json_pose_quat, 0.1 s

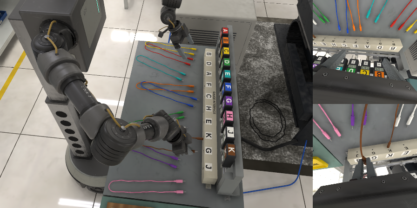R 563 -345 141, 50 5 -86, -9 100 0, 11. L 527 178 225, 53 -14 -84, 25 97 0, 110. Base. Camera 473 -879 1178, -6 59 -81, 99 11 1
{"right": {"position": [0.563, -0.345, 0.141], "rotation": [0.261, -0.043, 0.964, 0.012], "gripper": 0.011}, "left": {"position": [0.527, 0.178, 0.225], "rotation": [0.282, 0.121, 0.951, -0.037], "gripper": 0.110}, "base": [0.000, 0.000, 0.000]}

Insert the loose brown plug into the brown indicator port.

{"right": {"position": [0.600, -0.374, 0.174], "rotation": [0.261, -0.003, 0.965, 0.002], "gripper": 0.000}, "left": {"position": [0.527, 0.177, 0.226]}}
